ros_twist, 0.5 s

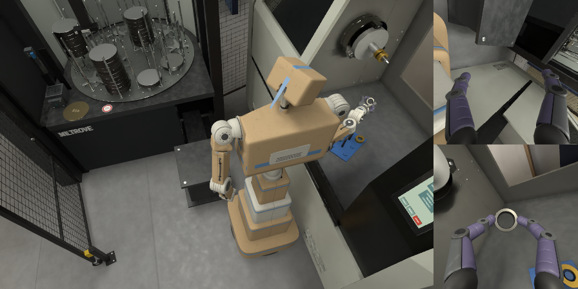R 222 -706 1137, 53 -81 -24, -78 -35 -53, 37, tips 0 -26 145, 0 27 145. L 146 267 775, 79 -12 -60, 59 40 70, 126, tips 0 75 146, 0 -74 147. Base. Camera -732 432 2433, 57 -9 -82, -24 -97 -6

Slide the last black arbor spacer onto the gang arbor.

right_twist: {linear: {x: 0.004, y: -0.045, z: 0.138}, angular: {x: -0.40, y: -0.43, z: 0.40}}
right_gripper: {position: 0.022}
right_thumb: {thumb_x: 0.000, thumb_y: 0.000, thumb_z: 0.000}
right_index: {index_x: 0.000, index_y: 0.000, index_z: 0.000}
left_twist: {linear: {x: 0.000, y: -0.001, z: 0.000}, angular: {x: 0.00, y: 0.00, z: 0.00}}
left_gripper: {position: 0.126}
left_thumb: {thumb_x: 0.000, thumb_y: 0.000, thumb_z: 0.000}
left_index: {index_x: 0.000, index_y: 0.000, index_z: 0.000}
cmd_vel: {linear: {x: 0.000, y: 0.000}, angular: {z: 0.000}}
